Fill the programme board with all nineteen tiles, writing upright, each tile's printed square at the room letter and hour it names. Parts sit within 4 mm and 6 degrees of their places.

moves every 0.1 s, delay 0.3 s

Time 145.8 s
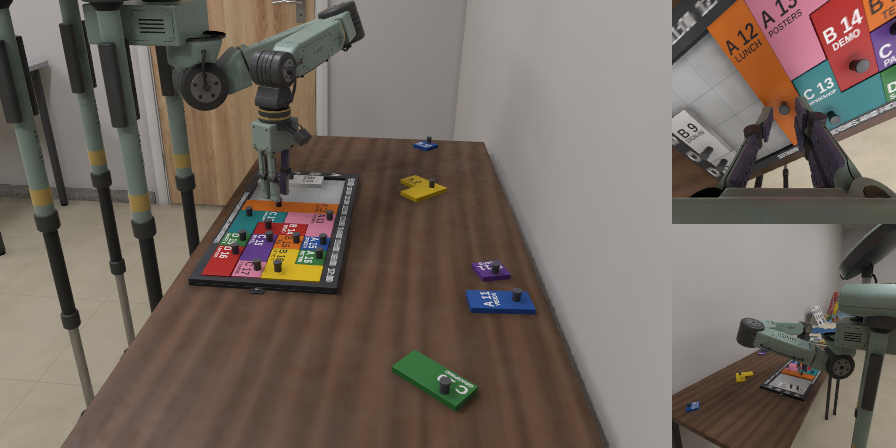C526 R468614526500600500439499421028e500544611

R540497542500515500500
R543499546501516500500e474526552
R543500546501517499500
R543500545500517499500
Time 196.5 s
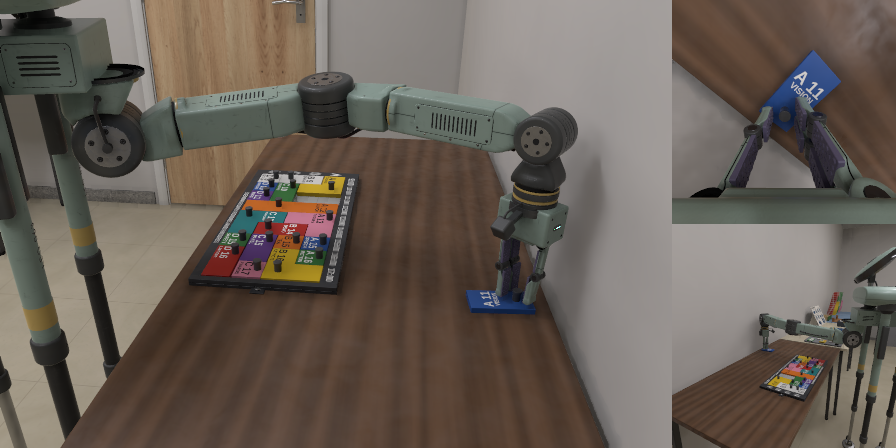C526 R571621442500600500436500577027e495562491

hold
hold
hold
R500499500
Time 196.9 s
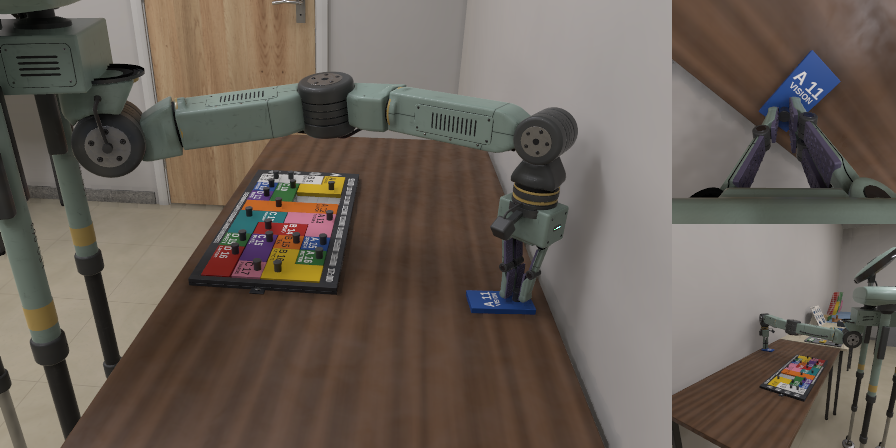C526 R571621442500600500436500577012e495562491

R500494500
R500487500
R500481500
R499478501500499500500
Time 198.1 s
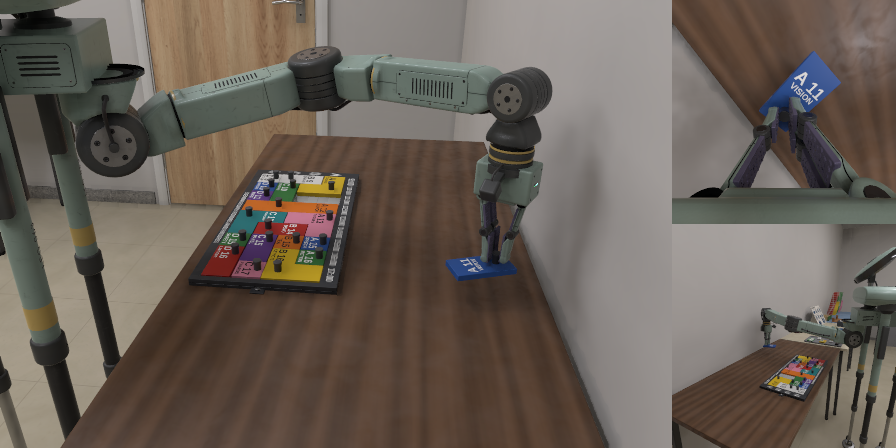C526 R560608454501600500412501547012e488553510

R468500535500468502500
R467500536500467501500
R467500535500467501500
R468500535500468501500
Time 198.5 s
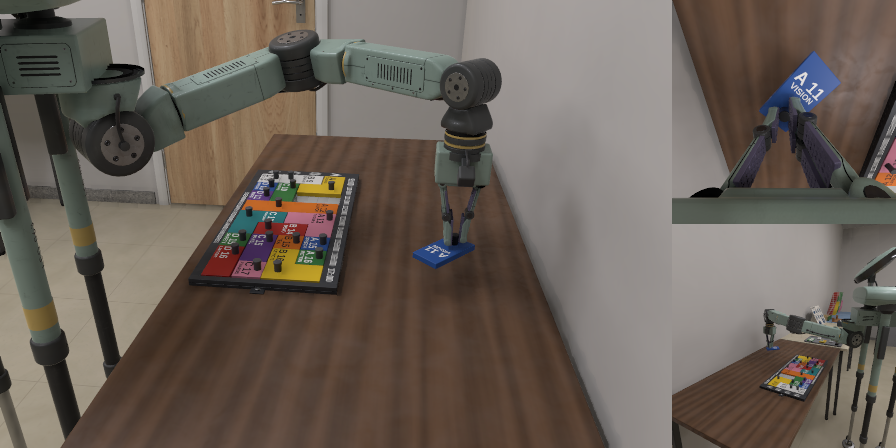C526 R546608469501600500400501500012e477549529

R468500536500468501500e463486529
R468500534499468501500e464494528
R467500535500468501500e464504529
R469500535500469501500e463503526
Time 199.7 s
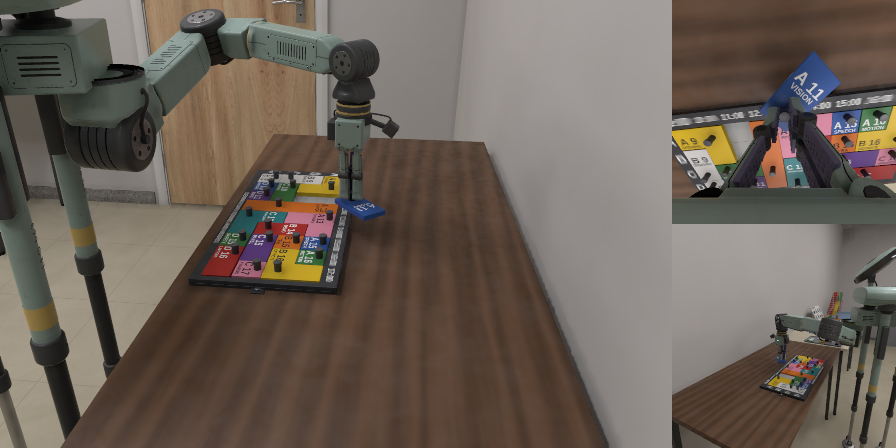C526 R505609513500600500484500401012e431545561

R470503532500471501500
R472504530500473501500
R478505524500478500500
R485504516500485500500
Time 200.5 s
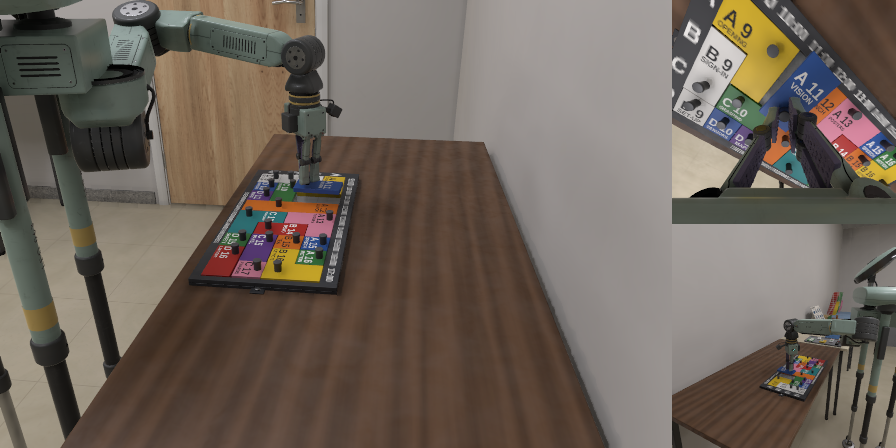C526 R482611537501600500557499418012e396542563

hold
hold
hold
R500504500500499500500
R500509500
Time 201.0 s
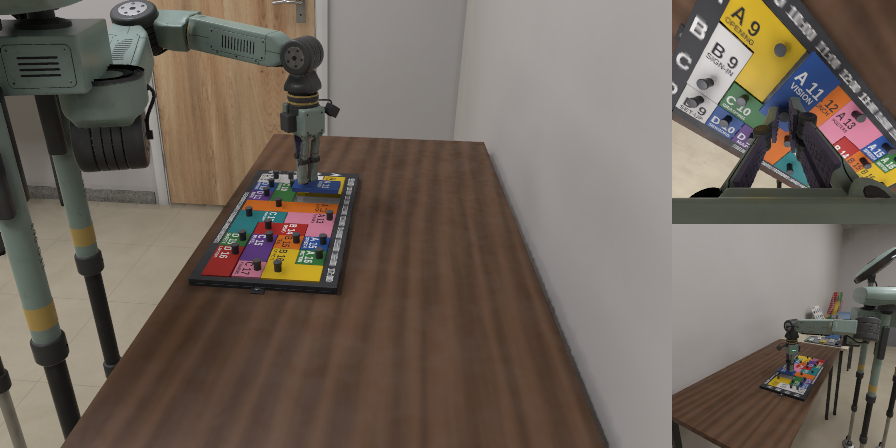C526 R482611538500600500559500419012e395541562

R500511500
R501512500
R501511500
R500509500
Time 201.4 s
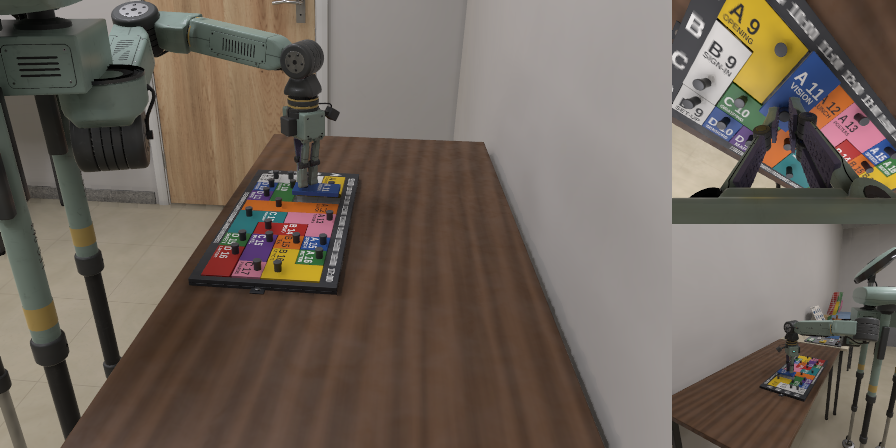C526 R482614538500600500560500420012e395542563

R500505500
R500503500
R500503500
R500503500
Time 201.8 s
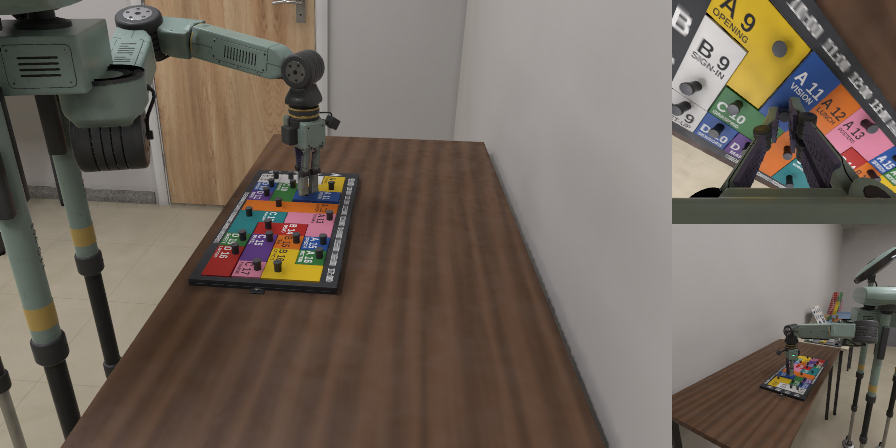C526 R482618538500600500559500420012e396544564

hold
hold
R500500500500500500516
hold
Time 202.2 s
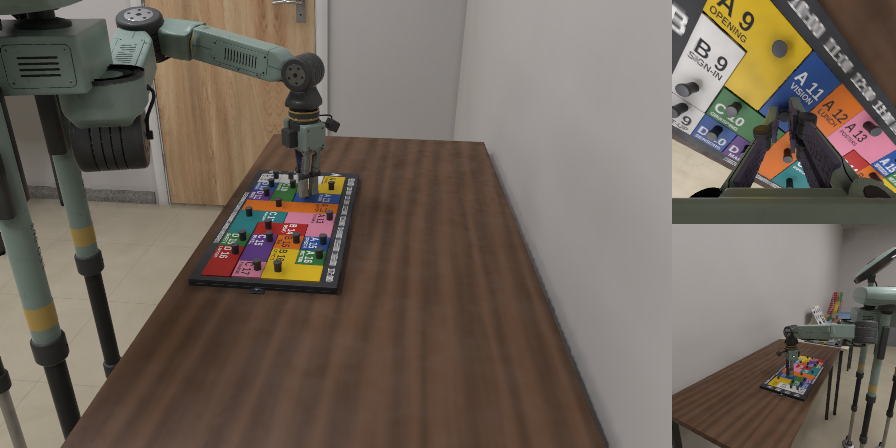C526 R482619538500600500559500420012e396545564

hold
hold
hold
hold
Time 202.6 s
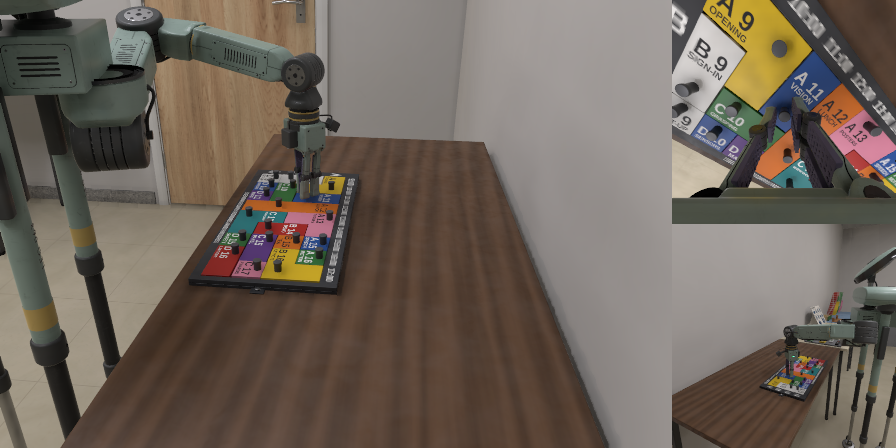C526 R482619538500600500559500420023e396545564

R500499500
R500495500
R500490500
R500483500
R499477499e497495498
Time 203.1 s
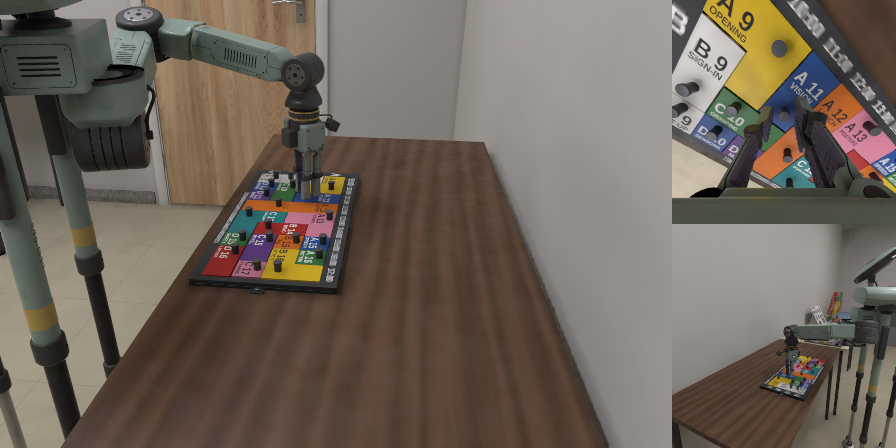C526 R482618538500600500559500420028e396544564

R497473496e496504501
R495470493e496504501
R492466487e495493497
R489467482e494486494
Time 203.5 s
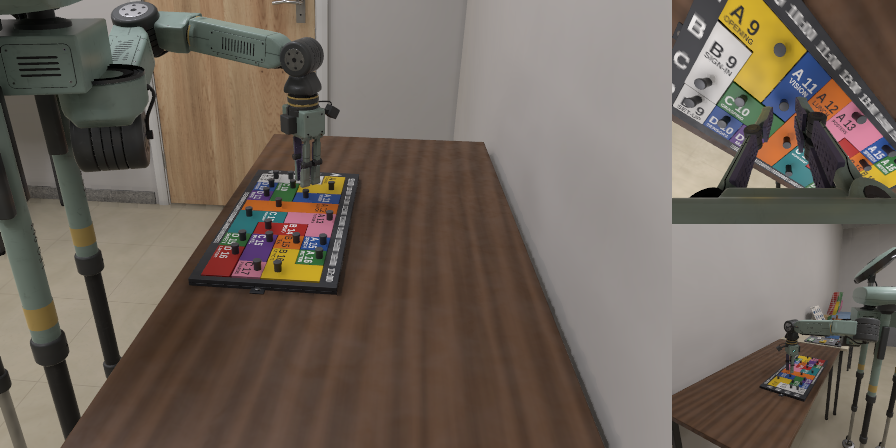C526 R481610537500600500559500420028e395542563

R487470479
R486472477e497496498
R486476478e500504502
R487481480e500502501
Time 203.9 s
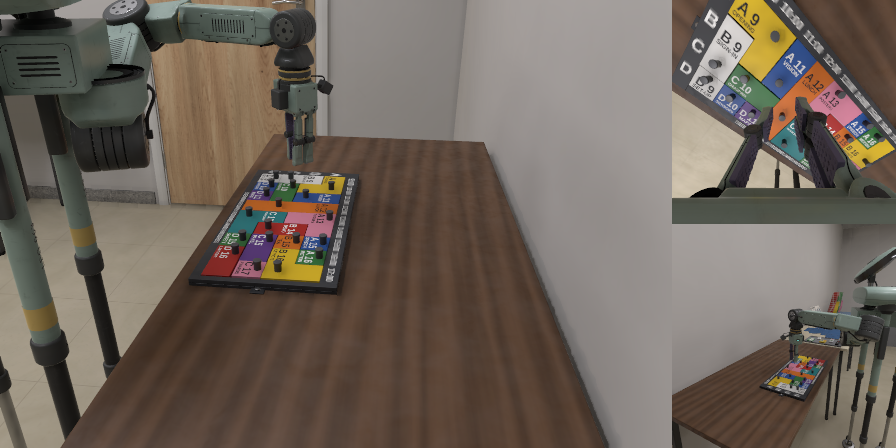C526 R477595530501600500559500420028e392539561

R490485483
R492489487
R495494492
R498498496
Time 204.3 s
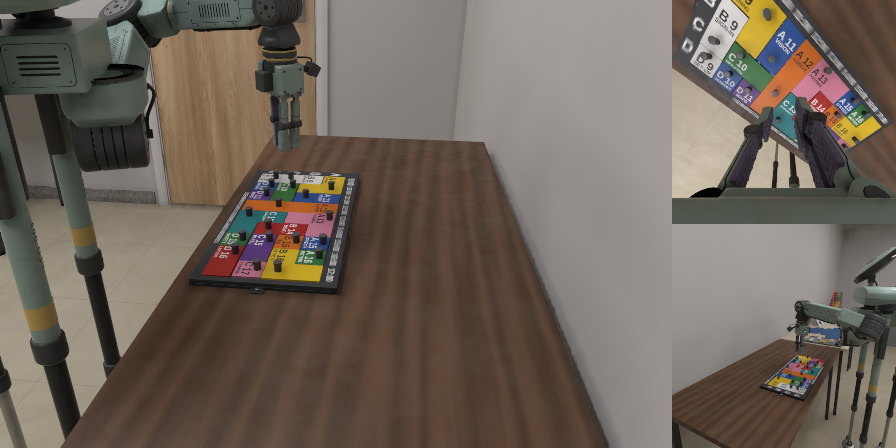C526 R471585521501600500559500420028e391538561

R499500498
R500500499
hold
hold
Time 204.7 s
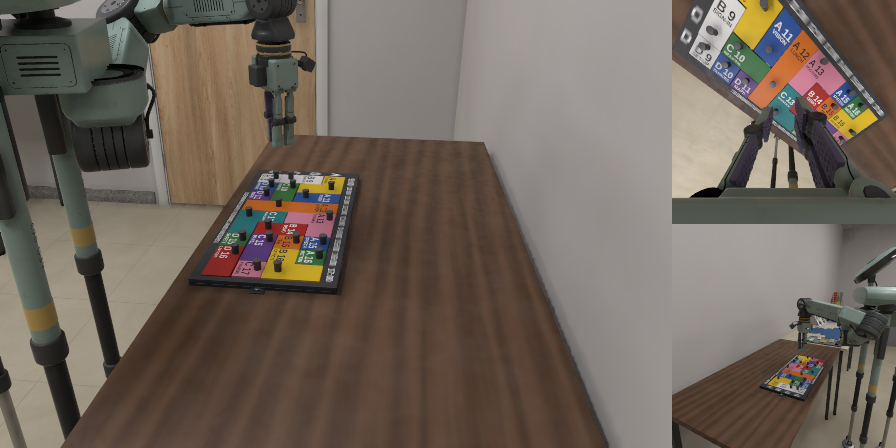C526 R470584519500600500559500420028e391537560

hold
hold
hold
hold
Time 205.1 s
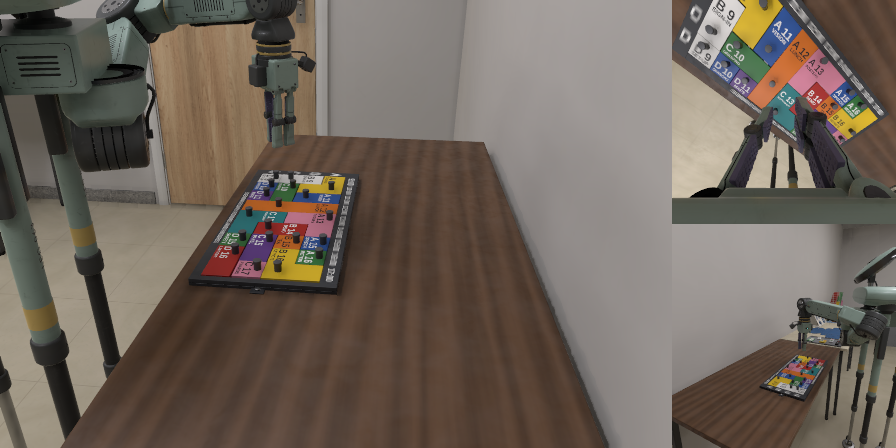C526 R470584519500600500559500420028e391537560

hold
hold
hold
hold
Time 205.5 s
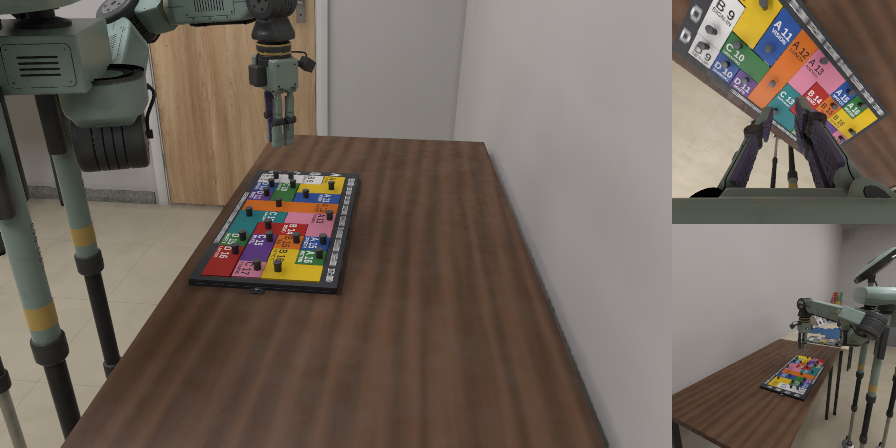C526 R470584519500600500559500420028e391537560

done
